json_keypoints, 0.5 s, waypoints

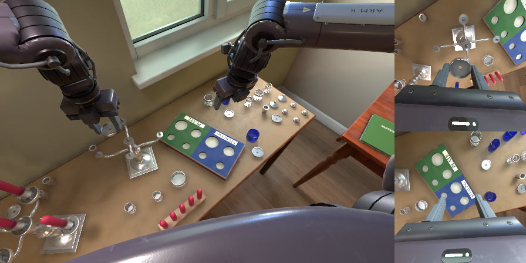R 506 -206 1051, 25 7 -97, 26 -97 0, 62. L 469 155 1076, 0 0 -100, -10 -100 0, 46. Base. Camera 126 -17 1499, 54 -13 -83, -23 -97 0
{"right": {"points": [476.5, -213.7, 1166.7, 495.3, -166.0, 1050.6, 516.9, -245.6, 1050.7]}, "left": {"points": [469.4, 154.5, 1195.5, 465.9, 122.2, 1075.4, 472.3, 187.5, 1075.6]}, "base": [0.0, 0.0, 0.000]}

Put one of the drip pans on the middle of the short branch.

{"right": {"points": [476.4, -214.2, 1166.7, 495.2, -166.6, 1050.6, 516.8, -246.1, 1050.7]}, "left": {"points": [468.4, 137.8, 1137.5, 465.4, 109.4, 1017.4, 470.5, 167.0, 1017.5]}, "base": [-0.1, 0.0, 0.000]}
